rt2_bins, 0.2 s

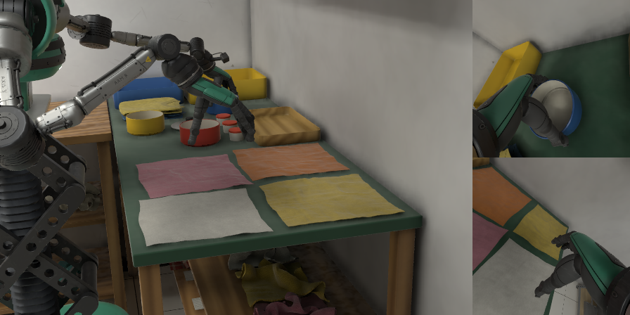R 441 -362 170, 0 0 -100, 100 0 0, 96, tips 15 -12 123, 21 106 124, 4 106 125, -13 107 122, -28 104 102. L 610 513 41, 0 -1 -100, -75 -66 1, 96, tips 14 21 118, 21 -119 118, 4 -111 124, -13 -108 122, -28 -103 103. Base. Camera 227 -1599 533, 19 93 -31, 98 -21 -4

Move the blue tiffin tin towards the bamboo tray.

0 128 128 128 128 128 128 0 128 128 128 128 128 128 128 128 128 128 128 128 128 128 128 127 127 128 128 128 128 0 128 129 128 128 125 126 128 126 127 128 126 127 128 126 126 128 128 128
